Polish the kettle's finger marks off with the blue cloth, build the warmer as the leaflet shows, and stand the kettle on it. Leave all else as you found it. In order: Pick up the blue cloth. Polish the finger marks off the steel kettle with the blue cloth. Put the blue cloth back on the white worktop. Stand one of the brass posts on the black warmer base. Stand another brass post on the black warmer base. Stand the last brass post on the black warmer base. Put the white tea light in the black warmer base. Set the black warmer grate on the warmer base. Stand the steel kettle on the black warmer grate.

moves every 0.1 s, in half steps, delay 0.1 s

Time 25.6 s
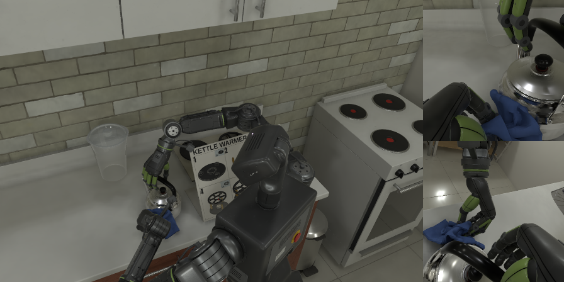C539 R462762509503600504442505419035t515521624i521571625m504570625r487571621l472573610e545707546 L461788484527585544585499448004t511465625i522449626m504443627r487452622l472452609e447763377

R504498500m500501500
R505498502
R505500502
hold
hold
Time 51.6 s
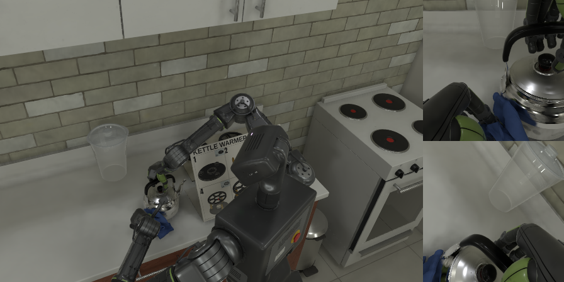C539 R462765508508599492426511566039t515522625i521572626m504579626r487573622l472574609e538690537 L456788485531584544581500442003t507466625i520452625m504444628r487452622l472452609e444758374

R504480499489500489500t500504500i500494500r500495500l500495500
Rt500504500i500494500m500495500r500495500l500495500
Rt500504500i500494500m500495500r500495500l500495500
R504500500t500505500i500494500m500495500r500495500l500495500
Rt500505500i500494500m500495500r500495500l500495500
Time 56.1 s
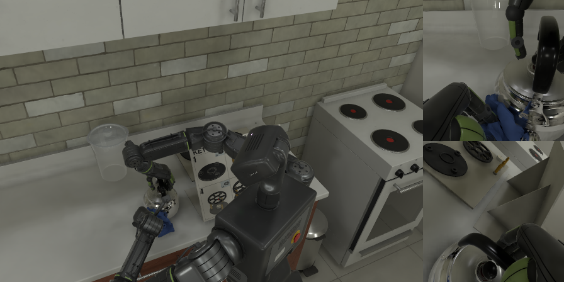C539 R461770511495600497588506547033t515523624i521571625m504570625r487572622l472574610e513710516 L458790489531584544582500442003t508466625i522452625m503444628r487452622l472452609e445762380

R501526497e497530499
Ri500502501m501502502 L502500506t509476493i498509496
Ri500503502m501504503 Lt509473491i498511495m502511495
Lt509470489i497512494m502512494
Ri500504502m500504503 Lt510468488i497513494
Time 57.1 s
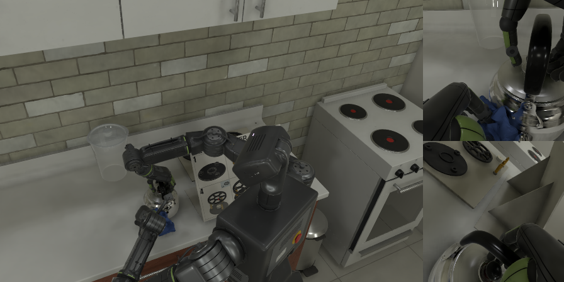C539 R461771511497600499588503547031t515523624i521569625m504569624r487572622l472574610e512712515 L459790490530585544582500443002t507465625i521453625m505443628r487452622l472452609e446762382

L504498505500498500500t511469488i498513494
Ri500506501 L509498507500496500500t511466486i497514493m500514493
Ri500506501m500507503 L492498512t511465485
Ri500507501 L452500521500498500500i497514493
L465498520
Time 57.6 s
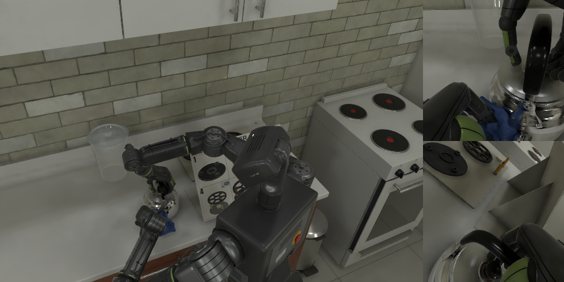C539 R461771511497600499588503547032t515523624i521569626m504569625r487572622l472574610e512712515 L457790491529585544583500445001t505465625i520453624m502443628r487452622l472452609e445762383

Rm500508504 L527498504
L535498497502506499500
L485498510505516496500
L437498536505522496500
L429498560507522495500
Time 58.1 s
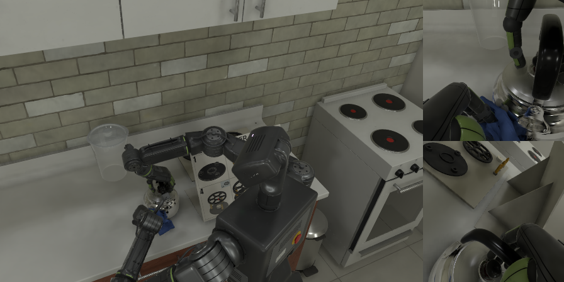C539 R461771511497600499588503547033t515523624i521571626m504571625r487572622l472574610e512712515 L452790492533584543580500439001t506464625i521453625m502443628r487452622l472452609e443759383

L467498543507522495500t511472490i498511495m502512494
L523498493507524495500t511470489i498512494m502513494
Ri500505500 L529500482505524496500t512467487i499514493m502514493
L490500517504524494500t512465485i499516492
L462498562504524494500i497515493
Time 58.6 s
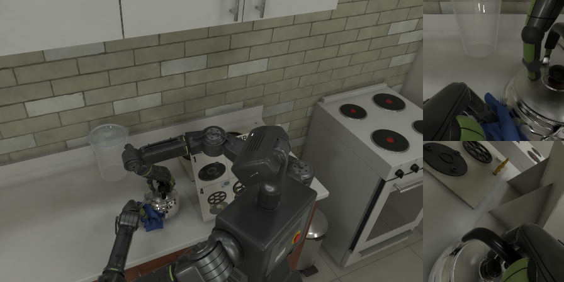C539 R461771511497600499588503547035t515523624i521573626m505572625r487572622l472574610e512712515 L448790496545581538565500424001t507465625i521453624m502443628r487452622l472452609e441755384

Ri500501500 L460500584504522494500
Rm499507505 L484500552504522494500
Ri500499500 L512500482504524494500
L515500468505522496500
Ri500498501m499508506 L498500522502522495500
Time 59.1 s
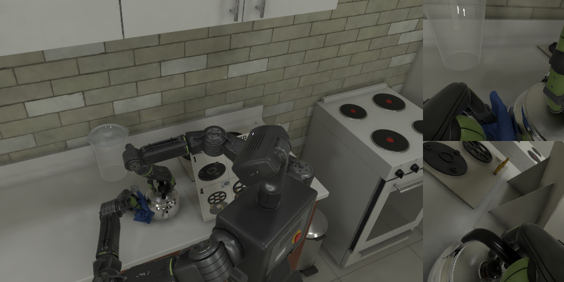C539 R461771511497600499588503547035t515523624i521575626m504570624r487572622l472574610e512712515 L442790504557577530547500412002t507465625i521453625m502444628r487453621l472452609e440755393

Ri500497500m499508506 L491500575502522495500
Ri500496500 L499500595502522495500
Ri500496499 L501502551500516496500
Ri500496500m499510506 L494500474
Ri501496499 L498500462t510468487i498514493
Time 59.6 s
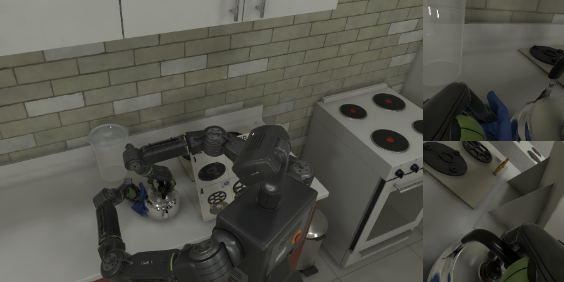C539 R462771511497600498588503547033t515523624i521572626m504568624r487572622l472574610e512712515 L441790517565573521531500405002t507465625i521453625m502444628r487453621l472452609e442756410

Rm500512506 L511500522t510471490i498512495m502512495
Rm500512505 L515500559t509473491i498511495
Ri499500500m499511505 L511500539t509477493i499510496m502511496
Ri500501500 L506500510t510474491i499512495m502512495
Ri500502501m499511506 Lt510476493i500511496m502511495
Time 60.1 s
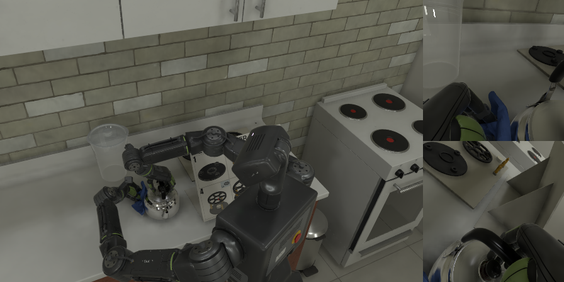C539 R461771511497600498588503547032t515523624i521569625m504570625r487572622l472574610e512712515 L442790521565573521531500405002t507465625i521452625m503444628r487453621l472452609e443755416

Lt510473491i499512495
Ri500502501 Lt510476493i501510496
Lt509479494i500508497m501510496
Ri500503500 Lt509477493i499509496m501510495
Rm500511505 Lt509476492i499510496m501511495
Lt510473491i499512495
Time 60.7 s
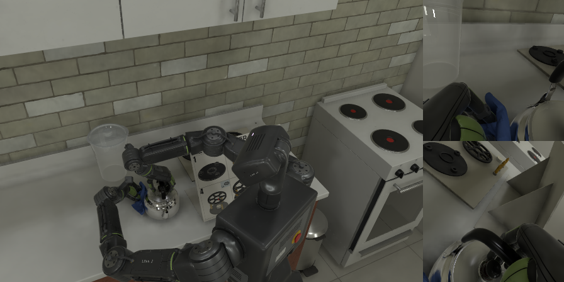C539 R461771511497600499588503547033t515523624i521571625m504571625r487572622l472574610e512712515 L442790520564573522531500405003t507465625i521452625m503444628r487453621l472452609e443755416

Ri499500500 Lt509472490m501512494
Ri500499500 L504482499t510469489i497513494m502513494
L504450494500502500500t510467487i495513494
L502444473t511464485i496515493m502514493
L498470445t512468487i500515493
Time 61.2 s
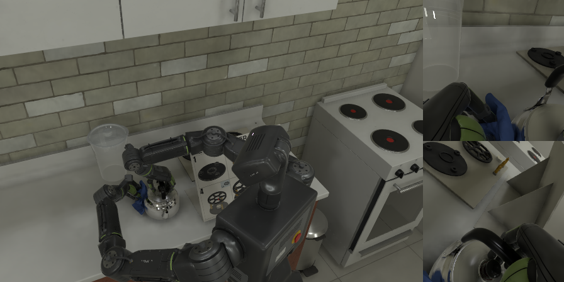C539 R461771511497600499588503547033t515523624i521571625m504571625r487572622l472574610e512712515 L442783519564573521531501405002t506464625i519452625m504443628r487452622l472452609e441753412

Rm499511506 L505494464t511472490i500513494m500513494
L514500525t511469488i498514494
L509500535498498501500t512465486i499515493m501514493
L502500484497492503500t513464486i500516493
L510498438500486504500m501515493
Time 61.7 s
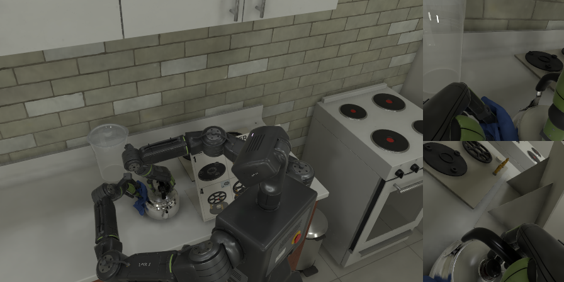C539 R461771511498600498588503547033t515523624i521571625m504571625r487572622l472574610e512712515 L442782516563574522532500405001t506464625i522453625m504443628r487452622l472452609e440753408

L528500423500482504500
L527500459497480503500t512465485
Rm499512505 L509504522495480504500
L502504533495480504500
L516504485495480504500
